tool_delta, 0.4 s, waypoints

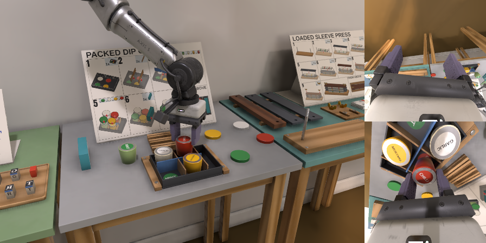R 6 354 660, 0 100 0, -91 0 41, 47. L 437 175 325, 0 100 0, -100 0 -1, 94. Base. Camera 1231, 0 42 91, 100 1 0

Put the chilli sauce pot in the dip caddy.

R500500524500500500491 L500500500 B500500500
